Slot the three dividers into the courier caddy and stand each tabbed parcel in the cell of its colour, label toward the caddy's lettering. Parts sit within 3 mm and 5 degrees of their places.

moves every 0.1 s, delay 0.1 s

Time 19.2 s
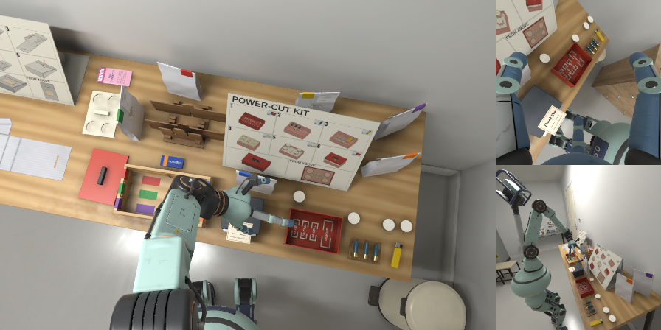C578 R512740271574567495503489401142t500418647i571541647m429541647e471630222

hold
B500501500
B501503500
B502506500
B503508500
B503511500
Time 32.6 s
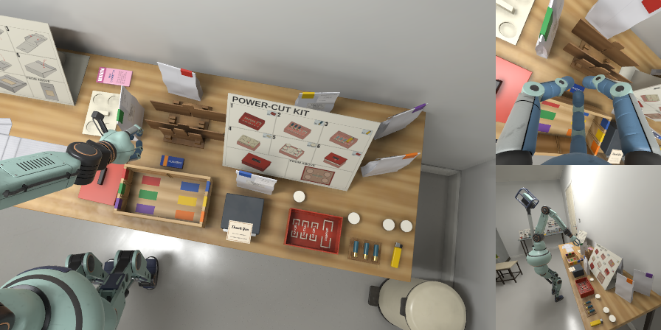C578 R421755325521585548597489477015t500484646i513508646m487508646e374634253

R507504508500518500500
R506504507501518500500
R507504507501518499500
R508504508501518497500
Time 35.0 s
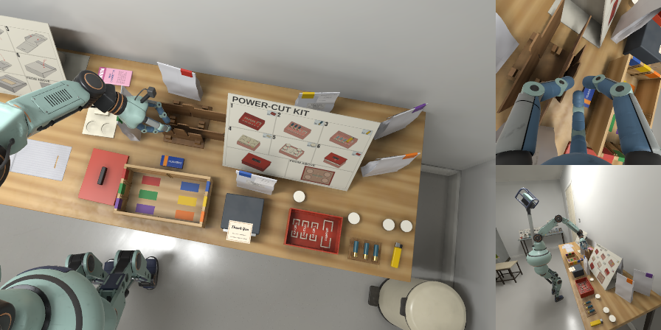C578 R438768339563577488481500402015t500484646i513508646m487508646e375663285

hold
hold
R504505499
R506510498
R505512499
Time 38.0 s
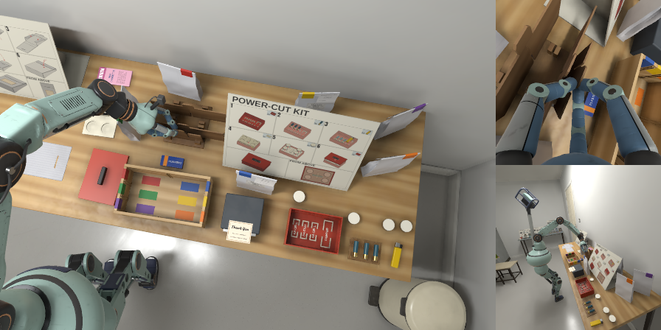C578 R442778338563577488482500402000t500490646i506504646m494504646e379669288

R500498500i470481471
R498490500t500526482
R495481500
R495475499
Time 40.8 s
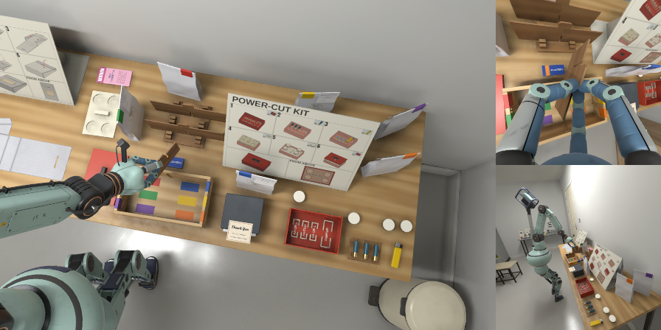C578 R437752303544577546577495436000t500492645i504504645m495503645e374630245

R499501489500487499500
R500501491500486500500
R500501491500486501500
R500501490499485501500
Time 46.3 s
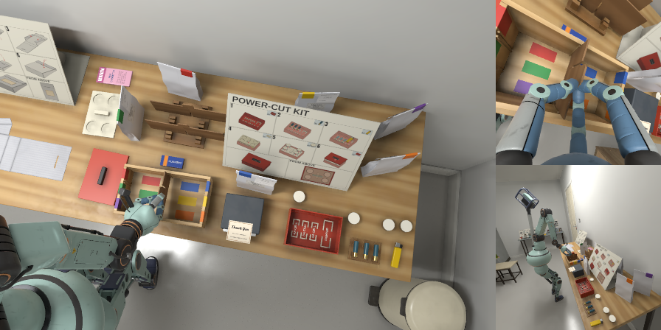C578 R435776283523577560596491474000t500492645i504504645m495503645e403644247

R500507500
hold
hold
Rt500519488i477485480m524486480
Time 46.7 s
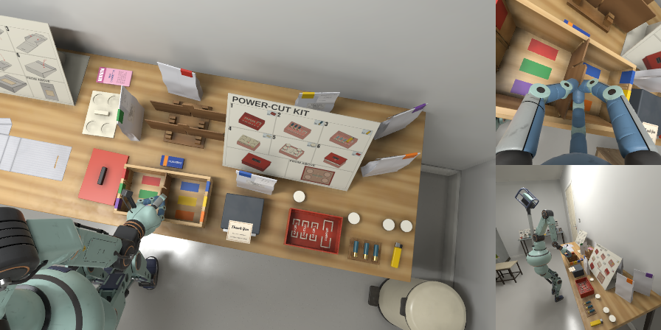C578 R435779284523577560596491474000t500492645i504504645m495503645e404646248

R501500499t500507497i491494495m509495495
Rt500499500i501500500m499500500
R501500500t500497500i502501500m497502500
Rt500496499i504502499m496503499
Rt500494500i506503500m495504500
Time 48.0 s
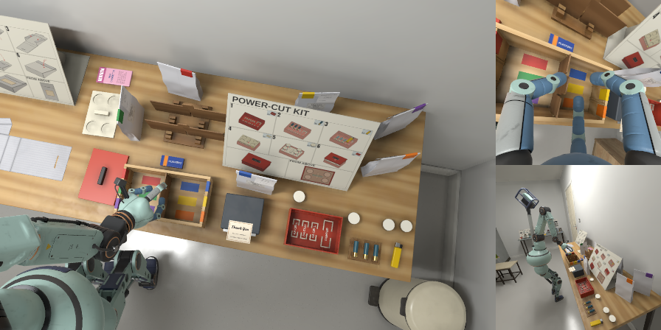C578 R436765289535575556591486462039t500472647i524514646m477514647e390636246

R500494521499516499500
R499497518500516501500
R499499516501516502500
R500499517502517503500
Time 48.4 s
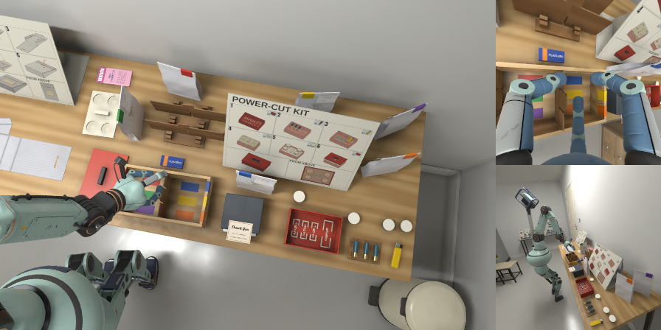C578 R436762297547575546580486442040t500472647i524514646m476514647e381634250

R500499518502516503500
R500500520502515503500
R500501523503515504500
R500501526503514504500
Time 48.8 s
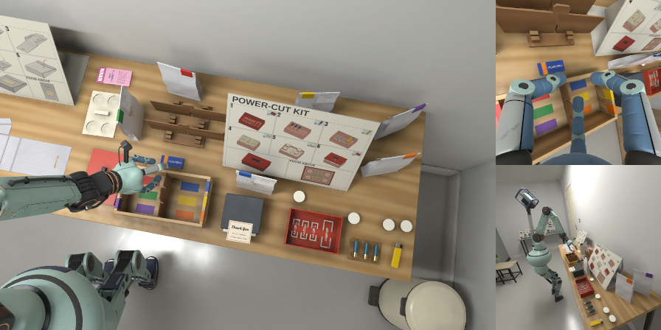C578 R436762305553577537565491424040t500472647i524514646m476514647e377636255

R500501527503512502500
R500502528504512501500
R500501527504513500500
R500501524504515500500
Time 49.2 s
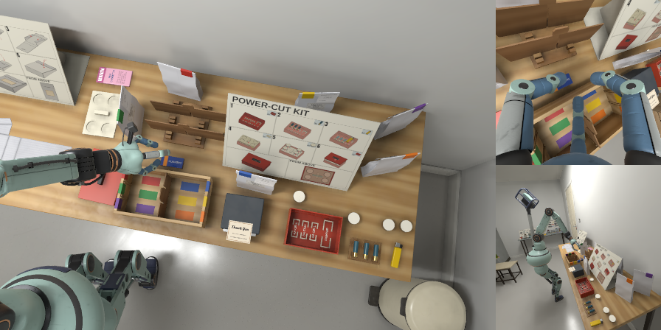C578 R436763317557577530550497413040t500472647i524514646m476514647e376639262

R500501521503517499500
R500501519503518499500
R500501518502519500500
R500500518501519501500
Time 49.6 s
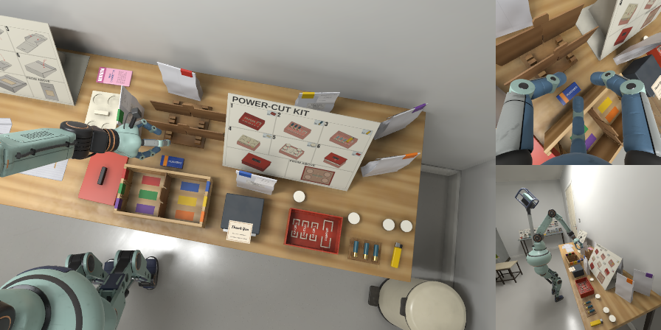C578 R436763326564575518526501404040t500472647i524514646m476514647e374644269

R500500518501519502500
R500501519500519503500
R500503524499519504500
R500505527499516505500
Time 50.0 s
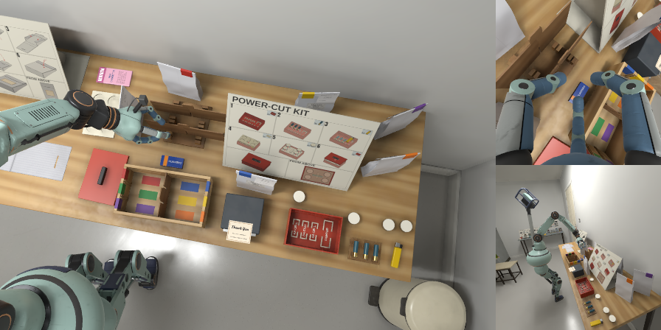C578 R436763334563577500498502400040t500472647i524514646m476514647e374652277

R501508524499512506500
R501509518500508505500
R500506510500504502500
R500502503
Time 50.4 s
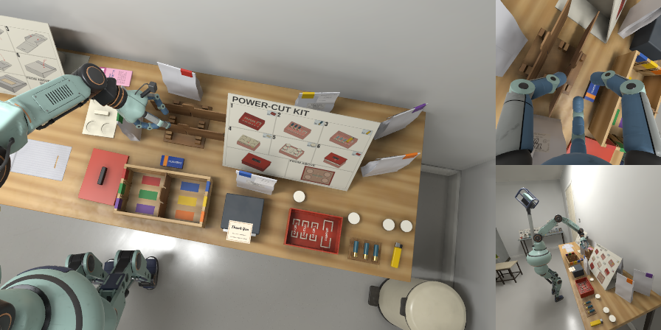C578 R436767343556582489481500402040t500472647i524514646m476514647e376662285

hold
hold
R507507499t500505500i496498500m505498500
R513516498
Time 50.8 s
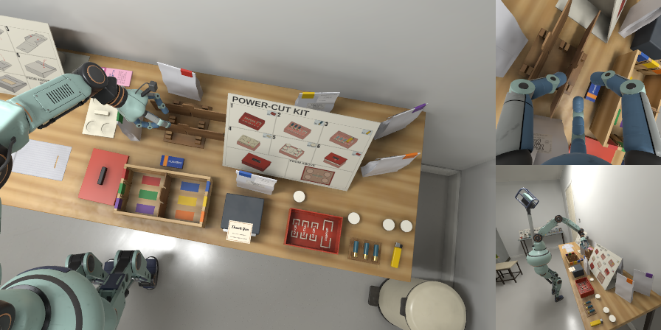C578 R436767343557582489481500402039t500472647i524514646m476514647e376664285

R511524499t500505500i496498500m505497500
R505528500t500505500i496498500m504497500
R501525500t500505500i496498500m504497500
R500520500t500505500i496497500m505497500
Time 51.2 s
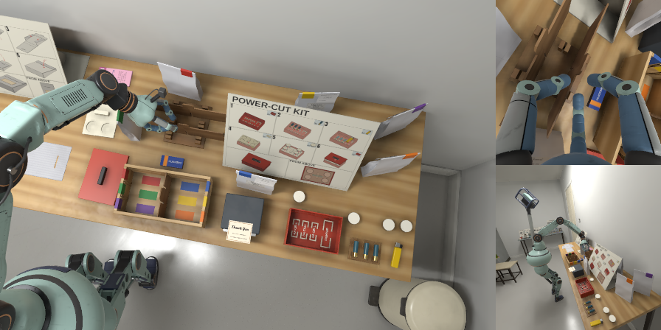C578 R440778343557582489481500402026t500479647i519511647m482510647e379670288

R499515500t500505500i496497500m505497500
R499511500t500505500i496497500m505497500
R500506500t500505500i496498500m505497500
Rt500505500i495498500m505497500
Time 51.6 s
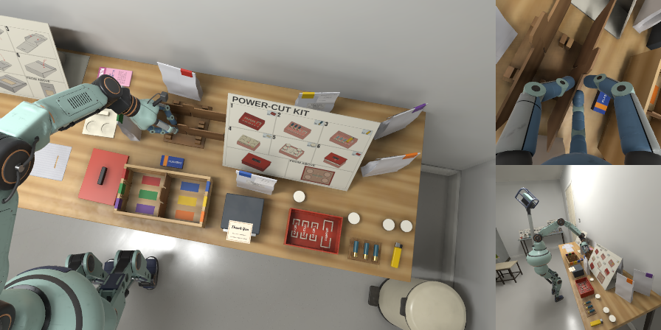C578 R440784343557582489481500402014t500486647i515508647m487507647e380674290

R500500501t500505500i495498500m505497500
R500499502t500505500i495497500m505497500
Rt500500499i495497500m501499499
R500500501t500499499i495496500
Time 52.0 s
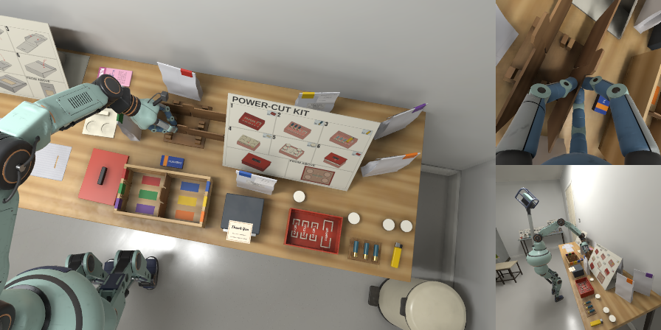C578 R440784343557582489481500402005t500490648i510506647m492505648e380675291

Ri494496499
Rt500509496i493495495m509494495
Rt500519490i481488484m522487485
Rt500528483i472483473m532482473
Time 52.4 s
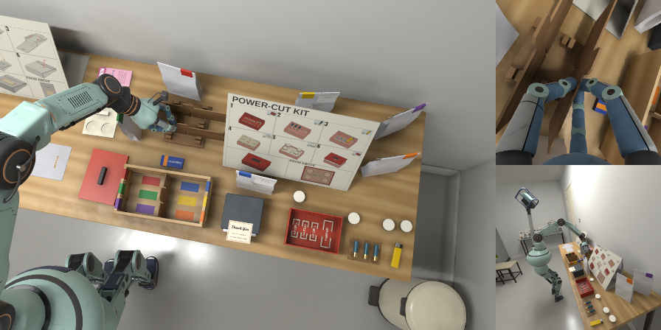C578 R440784344557582489481500402001t500489647i506504647m493504646e380675291

R500498500t500528481i470482470m532481470
R500490500i470482471m531481471
R499481500
R497476501
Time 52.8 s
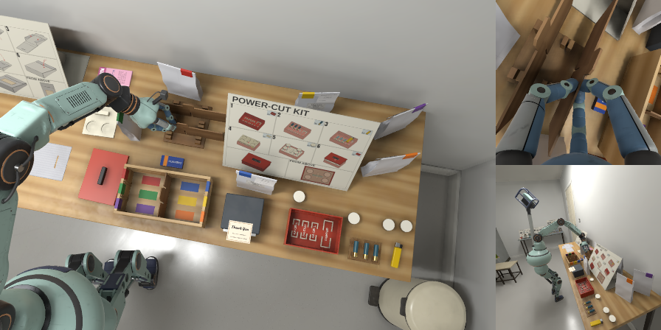C578 R440781344557582489481500402000t500491646i505504646m495504645e380674290

R495475501
R495474501
R495474500
R496470495500499500500
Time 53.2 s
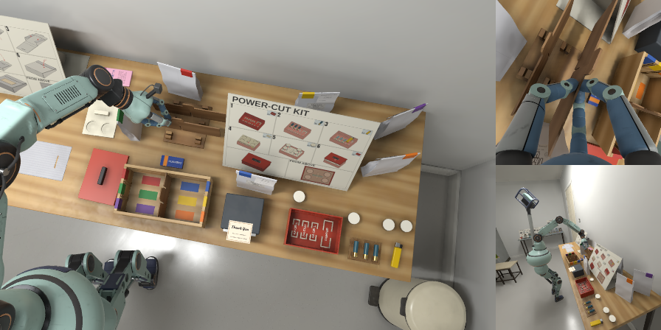C578 R438770344557582489481500402000t500491646i505504646m495504645e378667287

R496465488501499499500
R494467474
R492475461
R490484454499500500500
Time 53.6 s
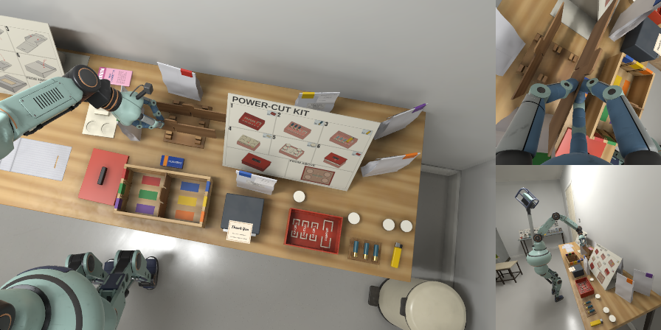C578 R436757336558581491483502402000t500491646i505504646m495504645e375655279

R489490449
R489495448499500500500
R489498448
R490501451500500499500
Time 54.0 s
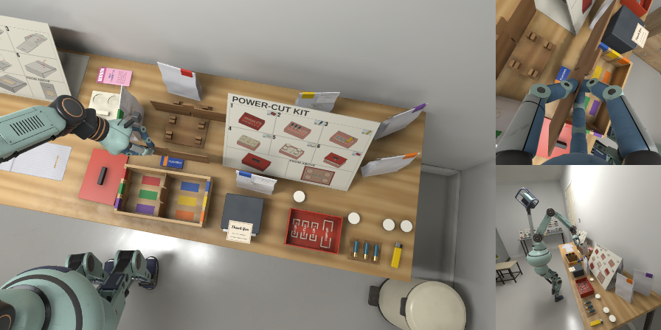C578 R431753314558581491483501401000t500491646i505504646m495504645e370641266

R490502454
R492506464499500500500
R495509476
R498506488
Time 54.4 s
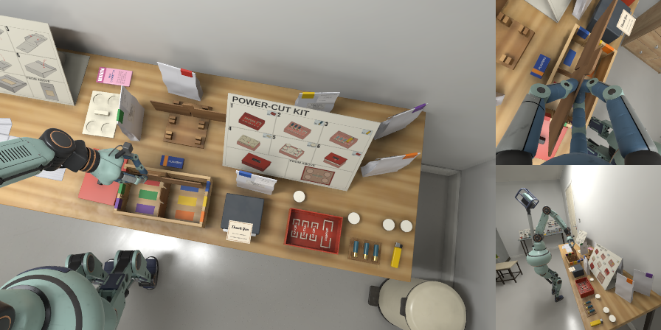C578 R427755296559581492484501401000t500491646i505504646m495504645e367634257

R499502497
hold
hold
R501504501500499502500
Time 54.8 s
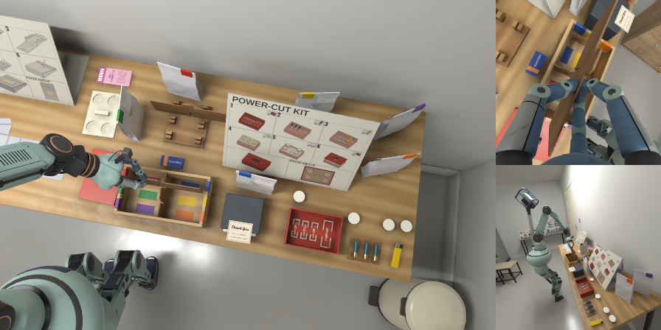C578 R427756295558581491484501401000t500491646i505504646m495504645e367634256

R501510502
R501519502
R500525501500500501500
R499519500
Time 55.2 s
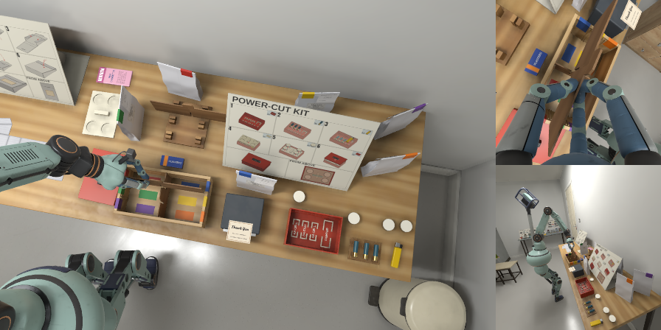C578 R427762295557582491484500401000t500491646i505504646m495504645e369636259

R500508500
hold
hold
hold
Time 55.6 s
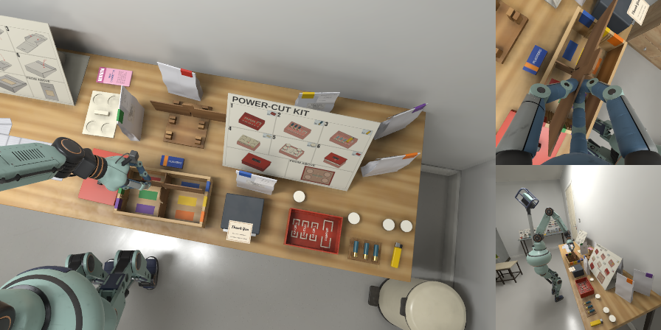C578 R427765295556582492484500401000t500491646i505504646m495504645e371639263

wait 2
R501500501
R500500500
R500501499
R500501500
R500502501
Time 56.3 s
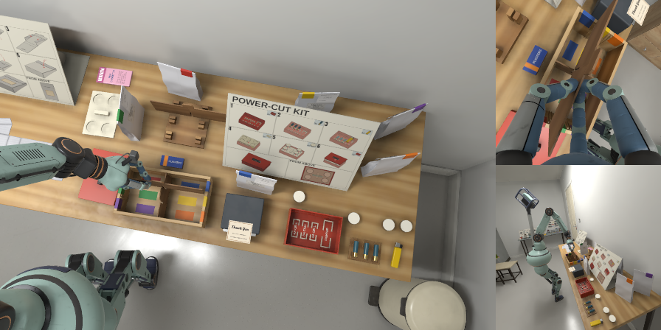C578 R427765295556582492484501401000t500491646i505504646m495504645e371639263

R500503501
R500504500
hold
hold
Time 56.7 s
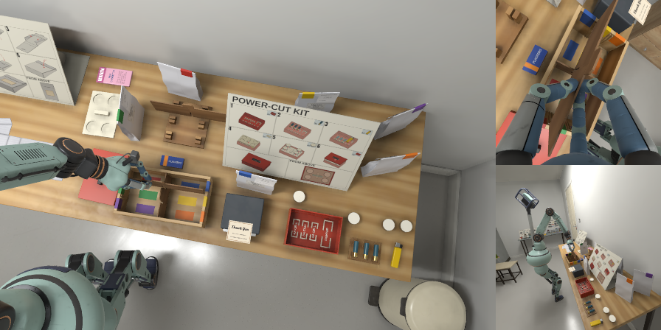C578 R427767295556582491484500401000t500491646i505504646m495504645e371640264

hold
R500502500
R500503500
R500502499
hold
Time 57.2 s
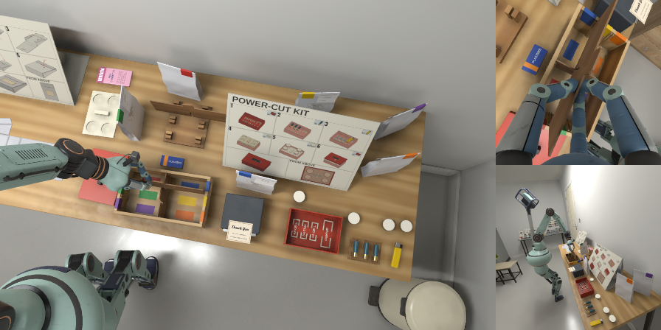C578 R427768295556582491484500401000t500491646i505504646m495504645e372640264

R500500500
R500501501
hold
R500501500
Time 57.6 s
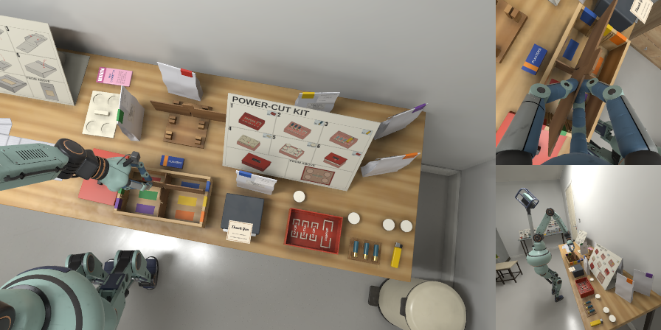C578 R427768295556582492484500401000t500491646i505504646m495504645e372640265

R500501499
R500502499
hold
hold
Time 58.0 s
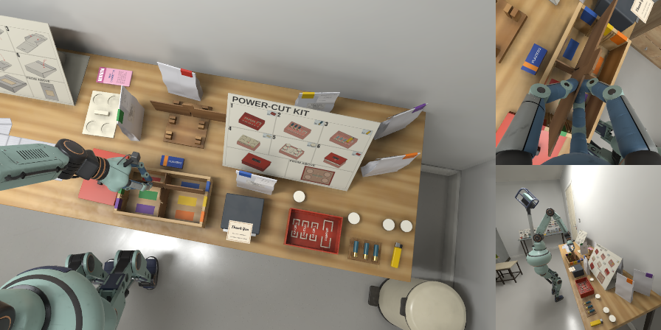C578 R427769295556582492484501401000t500491646i505504646m495504645e372641265

hold
R498504500500500498500
R497509501500500496500
R498516501
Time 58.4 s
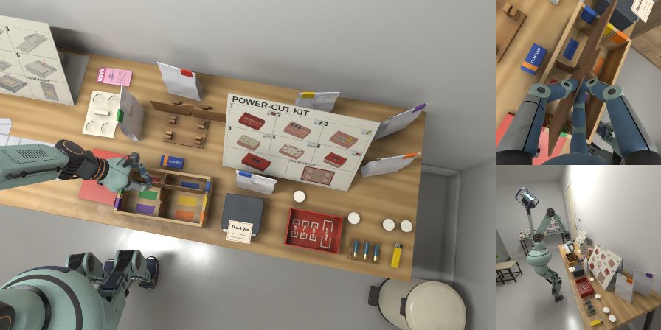C578 R427770295558581492484501401000t500491646i505504646m495504645e372641266

R499523500
R500526500
R500525500
R499519500
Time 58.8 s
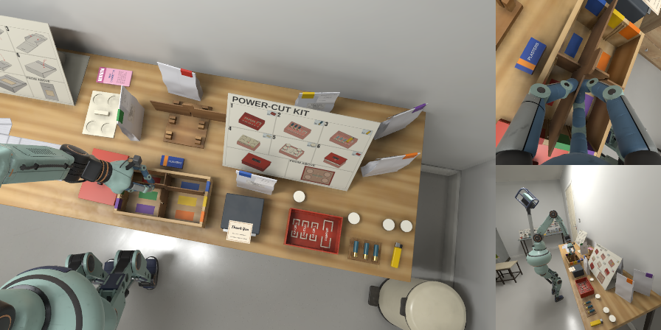C578 R426780295559580491484501401000t500491646i505504646m495504645e374648273

R499513500
R500507500
hold
hold
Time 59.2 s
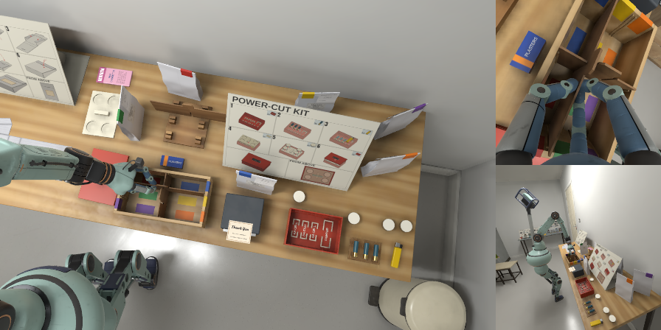C578 R426785295559580492484501401000t500491646i505504646m495504645e375652277

R500500499t500521487i476485480m524485480
Rt500507496i491495494m509494494
R500500499t500499500i501500500m499500500
Rt500497500i502501500m497501500
Rt500496500i504502500m496502500
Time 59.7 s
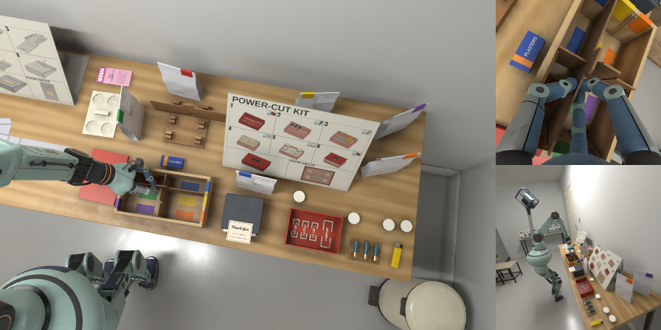C578 R426785295559580492484501401002t500489647i507505646m494505646e375652277

Rt500494500i506503500m494503500
Rt500494500i506503500m494503501
Rt500498500
R500497500t500495500i507504500m493504500
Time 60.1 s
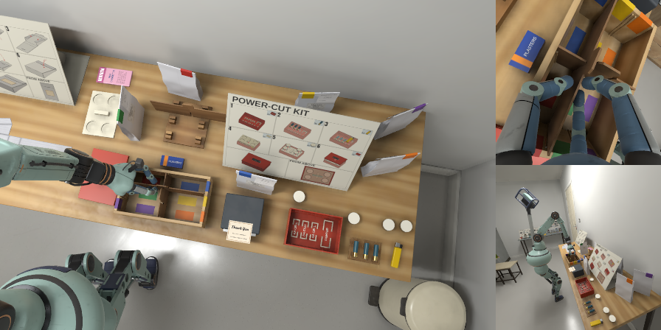C578 R426785295559580492484501401015t500482647i512508646m488508646e375652277

R500486500t500490500i511506500m489506500
R500475502501500499500m490505500
R502467511501500498500
R504465523501500498500
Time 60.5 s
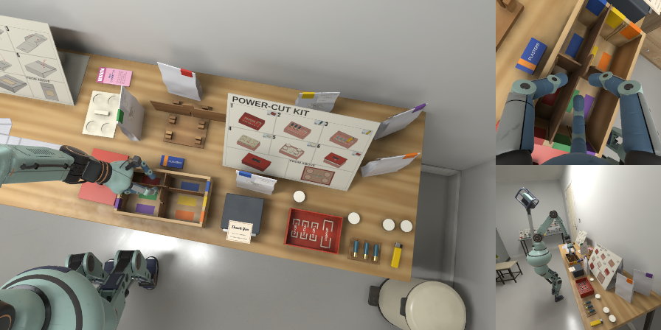C578 R426777296560580492485502401036t500473647i522513646m478513646e374648273

R507472536500500498500
R509483545
R510491551500501499500
R510496552500501500500
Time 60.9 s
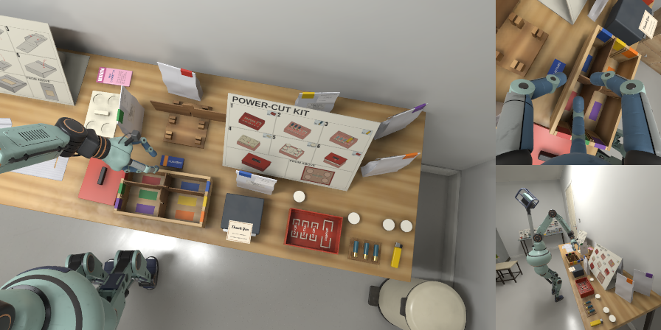C578 R430766312561578492484503401039t500472647i524514646m476514646e371645271

R510497552499501500500
R511497552499501501500
R511498552
R510498552501501502500
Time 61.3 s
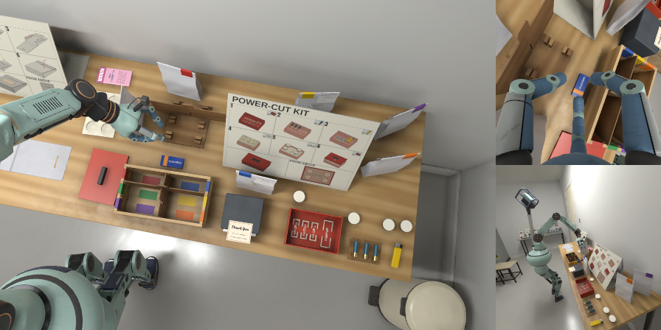C578 R434765335560579490482501402039t500472647i524514646m476514646e373655280

R510498550501500502500
R509500546501500502500
R507504534501500502500
R505507523500499502500
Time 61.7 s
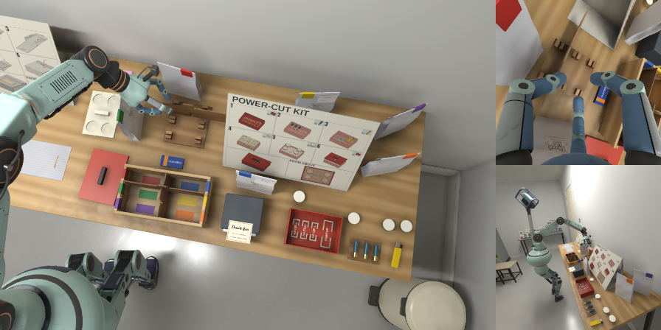C578 R438765355557581489481500402039t500472647i524514646m476514646e377670289

R503505511
hold
hold
hold
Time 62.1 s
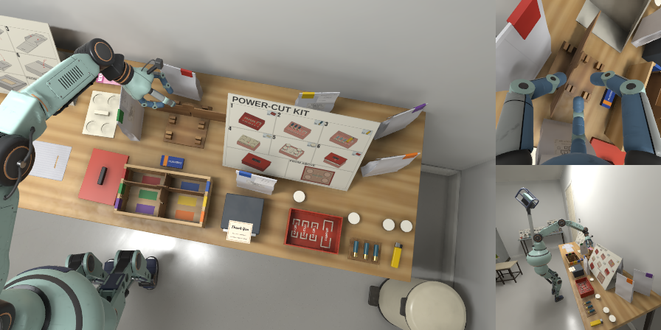C578 R439767359556582489482499402039t500472647i524514646m476514646e378678292

R507508500t500505500i497498500m504498500
R512517499
R510525499t500505500i497498500m504498500
R506527500t500505500i496498500m504497500
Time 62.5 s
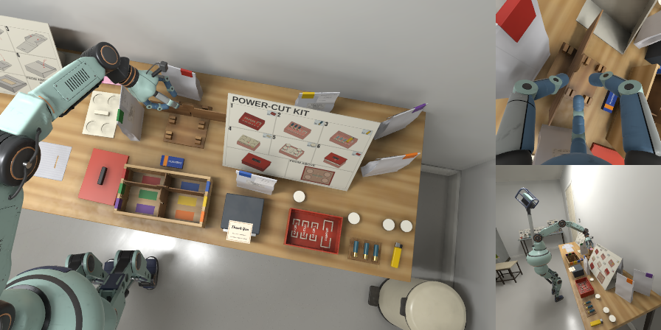C578 R442771359556582489482500402032t500477647i521513646m479512646e380680293

R502526500t500505500i497498500m504497500
R500520500t500505500i496498500m504497500
R500515500501500499500t500505500i496498500m504498500
R500512500t500505500i496498500m504498500
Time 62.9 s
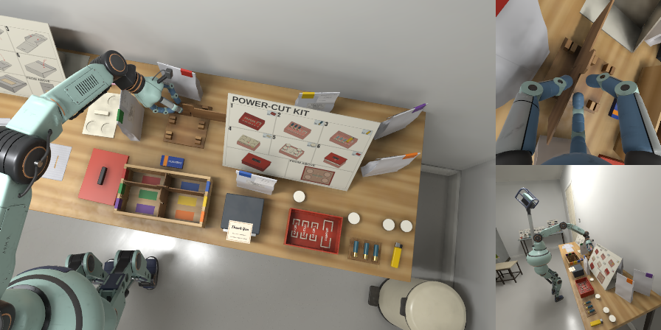C578 R443781359556582489482500402022t500483647i518510646m483509647e381687295

R500506500t500505500i496498500m504498500
R500501501t500505500i496497500m504498500
R500500501t500505500i496497500m504498500
R500500502t500505500i496497500m505497500
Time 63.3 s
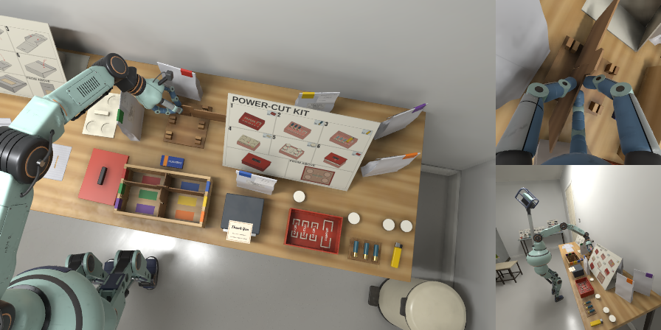C578 R443784359557582490482500402011t500489647i513508646m488507647e381689296

Rt500500499i496497500m505497500
Rt500499500i495497500m500499500
Rt500500499i495497499m499500499
Ri495497499
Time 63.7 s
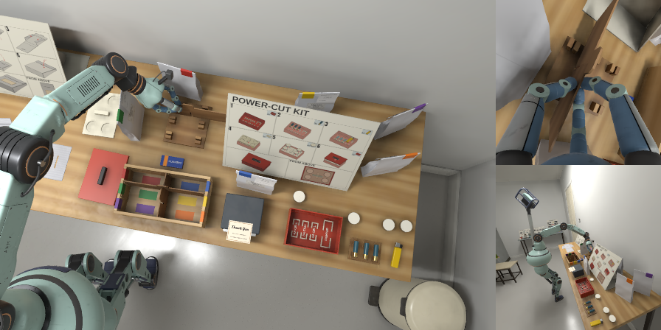C578 R443784360557582490482500402006t500489647i509506647m491506647e381689296

Rt500506497i494496496m507495496
Rt500517491i482488487m521488487
R500498501t500526484i473483476m530482476
R500490501t500527481i470481471m531482472
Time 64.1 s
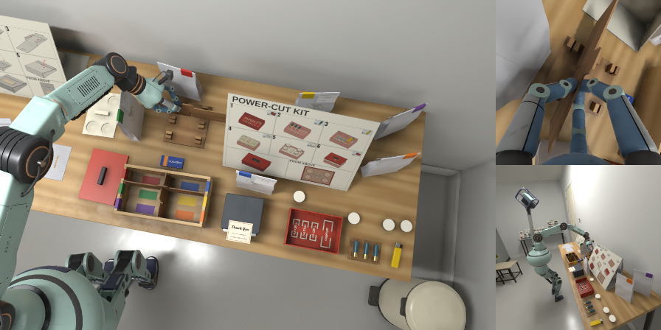C578 R443784360557582490482500402000t500491646i505504646m494504645e381689296

R499480500
R497475500t500526482m529482473
R495473501
R494473501
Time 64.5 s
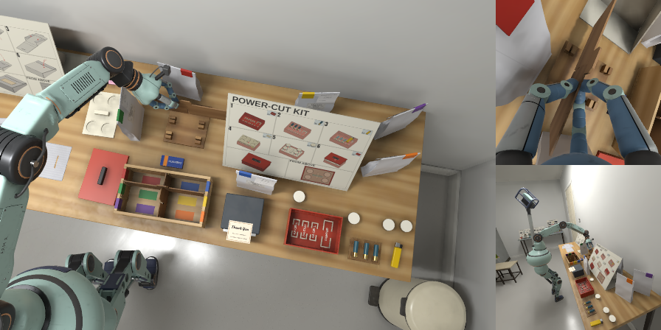C578 R442775360557582490482501402000t500492646i505504645m495504645e380685295

R494472500
R495468493
R496464483501499499500
R494467468
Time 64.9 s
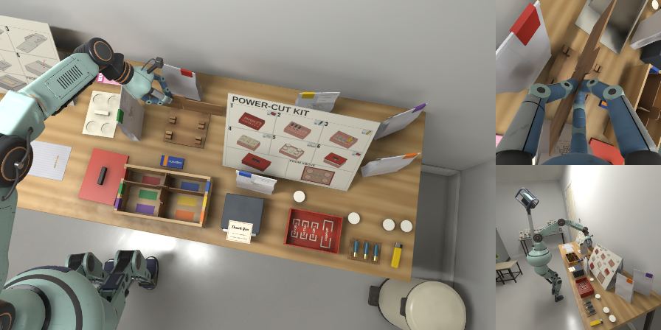C578 R440762358557582490482501402000t500492646i505504645m495504645e378676292

R491477456499500500500
R490487450
R490493448
R489497446
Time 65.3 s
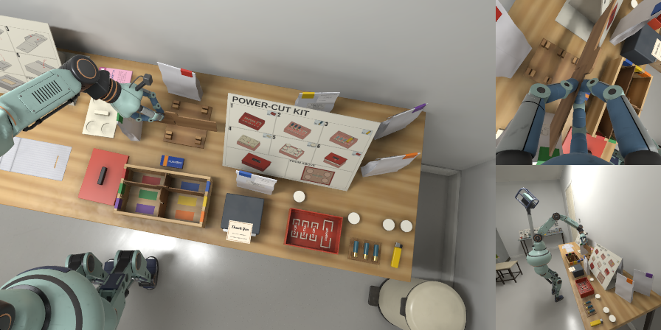C578 R436753339558581491483501401000t500492646i505504645m495504645e374656280

R489499446
R489500447500500499500
R489500446
R489500446
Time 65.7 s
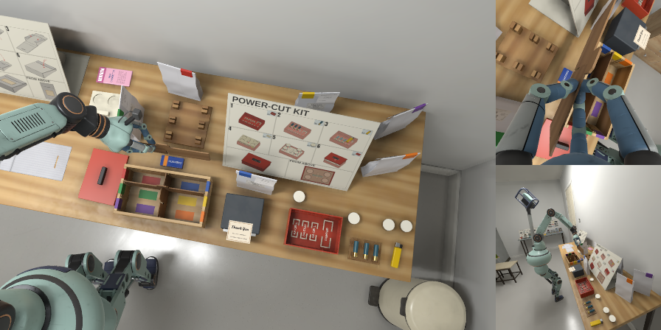C578 R431753316559581492484502401000t500492646i505504645m495504645e371642267

R489499446500499500500
R489500448
R490502452
R492506463
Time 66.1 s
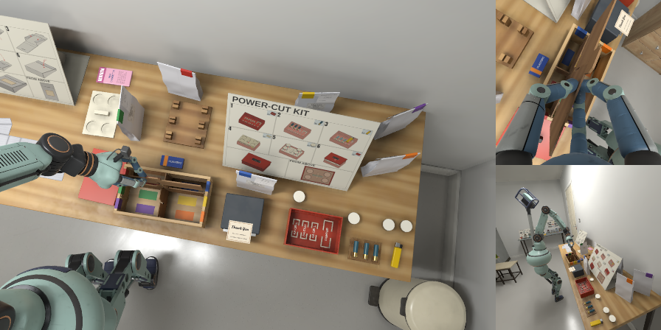C578 R426753293559581493485503401000t500492646i505504645m495504645e367633254

R494509474
R498507488
R500502497
hold
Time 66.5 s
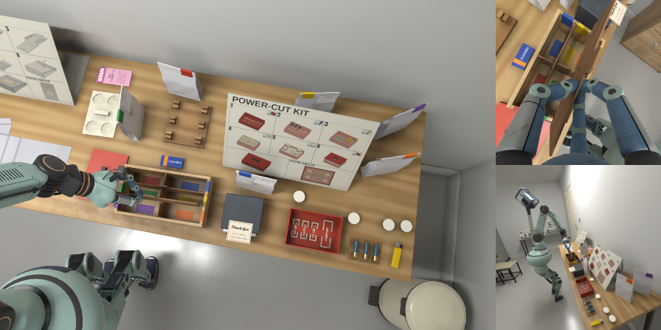C578 R425756284559581493485502401000t500492646i505504645m495504645e366630250

hold
R500505500499501500500
R501511500
R501519501
